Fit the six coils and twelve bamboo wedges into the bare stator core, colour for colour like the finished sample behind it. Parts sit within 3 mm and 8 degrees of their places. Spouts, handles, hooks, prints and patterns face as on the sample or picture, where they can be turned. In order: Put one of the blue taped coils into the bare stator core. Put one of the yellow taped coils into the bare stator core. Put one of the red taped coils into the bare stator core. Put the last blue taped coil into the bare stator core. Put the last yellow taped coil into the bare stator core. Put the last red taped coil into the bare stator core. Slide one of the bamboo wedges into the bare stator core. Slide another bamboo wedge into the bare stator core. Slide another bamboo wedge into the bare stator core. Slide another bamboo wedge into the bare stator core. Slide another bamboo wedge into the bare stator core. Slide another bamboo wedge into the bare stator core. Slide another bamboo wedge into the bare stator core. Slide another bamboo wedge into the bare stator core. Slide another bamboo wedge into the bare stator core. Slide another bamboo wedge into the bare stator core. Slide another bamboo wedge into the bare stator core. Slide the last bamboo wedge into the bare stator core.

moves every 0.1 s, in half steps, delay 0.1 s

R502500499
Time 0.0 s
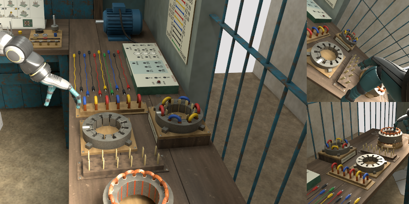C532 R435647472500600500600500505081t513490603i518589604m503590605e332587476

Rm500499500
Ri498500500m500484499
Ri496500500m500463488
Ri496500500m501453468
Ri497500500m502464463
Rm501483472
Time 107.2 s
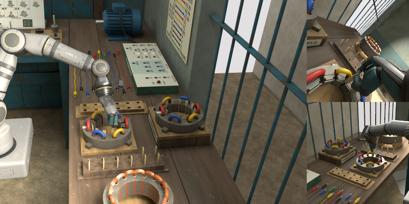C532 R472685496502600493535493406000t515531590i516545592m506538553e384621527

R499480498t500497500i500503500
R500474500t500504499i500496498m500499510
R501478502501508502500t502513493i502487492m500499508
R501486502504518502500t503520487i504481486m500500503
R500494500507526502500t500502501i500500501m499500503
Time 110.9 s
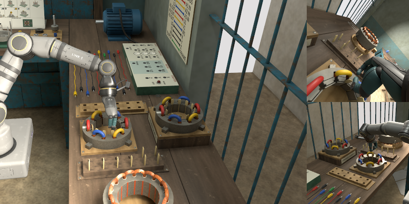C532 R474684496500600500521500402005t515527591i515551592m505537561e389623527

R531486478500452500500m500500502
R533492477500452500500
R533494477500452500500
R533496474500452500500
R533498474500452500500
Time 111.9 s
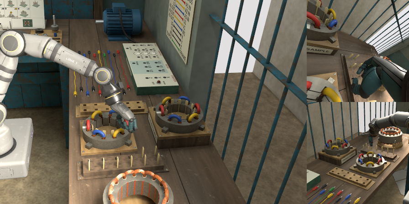C532 R487682486500600500578500438006t514526590i515553591m505537562e390615512

R533500477500452500500
R532500475500452500500
R534500476502452499500
R533502474502452499500
R533504474502452499500
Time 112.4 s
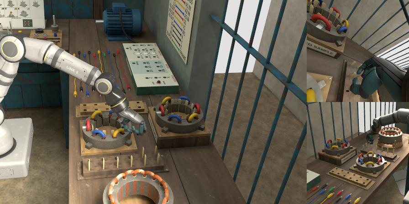C532 R494682481500600500595500469006t514526590i515553591m505537562e394614502

R532506475499452498500
R533510477499452498500
R530516479500452500500
R524522482500454500500
R515522487502464499500
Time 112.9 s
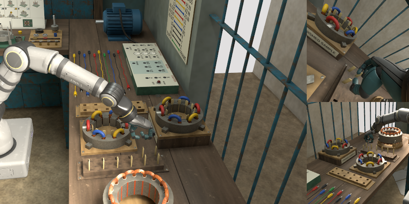C532 R501685476500600500600500504006t514526590i515553591m505537562e401617491

R508520493502476499500
R503512497500488500500
hold
hold
hold
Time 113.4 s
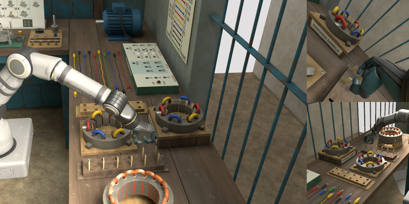C532 R503688475500600500598500519006t514526590i515553591m505537562e404619486

R503516500
R506530500t500503500i500497500
R506540500t500505500i500495500
R504538499t500505500
R502526499i500495500
R500516500t501500500i501495500
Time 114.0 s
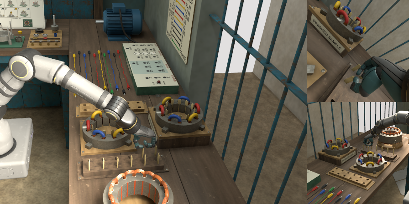C532 R503694475500600500598500519000t514530591i515548592m505537562e407621485

Rt500498500i500495500
Rt500500499i500499499
Rt500503498i500499498m500500499
R502498499t501506497i501497497m500500497
R502486499t501506497
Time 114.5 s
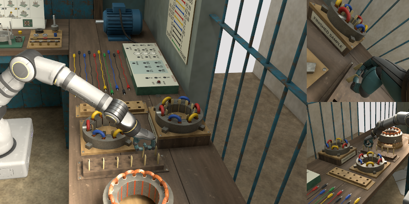C532 R503695475500600500598500519000t515530590i516544590m505537562e407621485

R502470499t501506498i501496499m500500497
R500448500502510499500m500500497
R498432504500520497500t500506498
R489414512500530497500t500505498i500496498m500500497
R480406523497538497500t500505498i500496498
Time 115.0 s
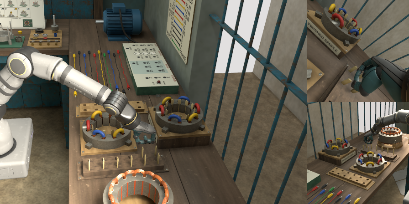C532 R503685476501600500600499509000t515533589i517542590m505537557e403618488

R460414542497542497500m500500498
R443434563497544497500t501505498m500500498
R440462562500536497500m500500498
R462482541500522497500m500500498
R485496516500510500500t500502499i500498499m500500498
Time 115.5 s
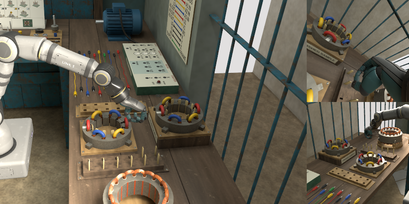C532 R493672486504600498598496482000t515533590i516542590m505537554e389611497

Rt500501500i500499500m500501500
Rm500500502
Ri500499500m500500503
R503500495500498500500t500501499i500500499m500500502
R513500484500492500500t500499500i500503500m500500502
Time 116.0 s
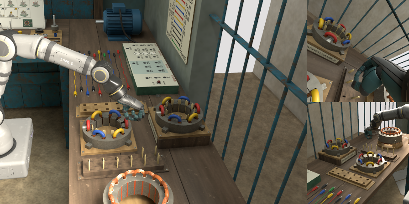C532 R493672487503600498598496481000t515533590i516543591m505537555e389611497

R526502469501484502500t500495500i499508500
R542510453501476502500t500494501i499509501m500498504
R548526445503468503500t500495500m500498504
R543550452501462504500
R531566465501462504500m500501503
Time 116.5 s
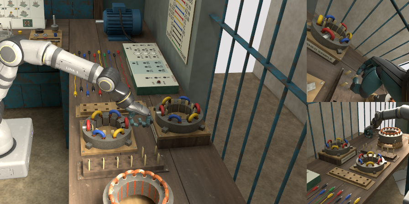C532 R500675478501600499600499499004t514527590i515552592m505535560e398615492

R517568480501466502500
R508558491501472502500
R502542496500480500500
R500526500
R500514500500496500500
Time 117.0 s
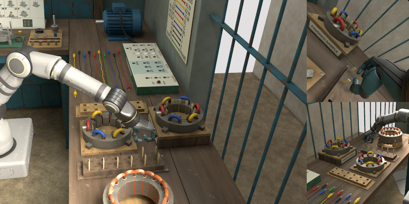C532 R503687475500600500598500518006t514526590i515552592m505536562e404619486

R500504500
hold
hold
R500514500
R497530500t500503500i500497500
R497540500t500505500i500495500
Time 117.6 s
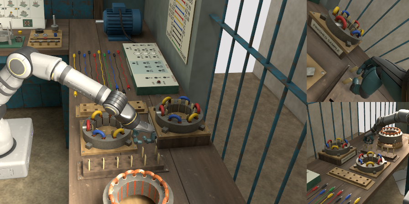C532 R503689475500600500598500519005t514527590i515552592m505536562e405620486

R497538500i500495500
R500526500t500503500i501495500
R500516500t500502500i501495499
Rt500502500i501495499
Rt500499500i500499500
